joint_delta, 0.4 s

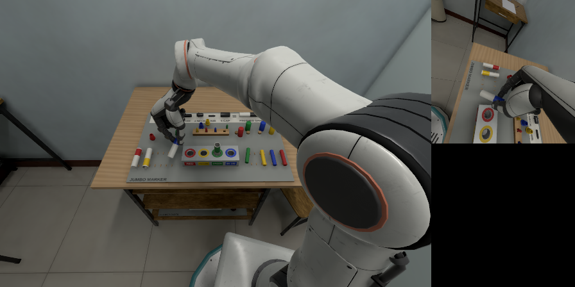R joints -43 9 98 2 66 -63, 403 419 934, -8 -22 -97, 15 96 -23, 0, tips 34 51 178, 29 87 178, 8 51 103, -13 47 96, -28 48 88. Torso joints 374. Camera 14 178 1435, 61 16 -78, 26 -97 0

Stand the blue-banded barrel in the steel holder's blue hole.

R448416546271483741500t500515495i500487496m500500500r500500499l501500501
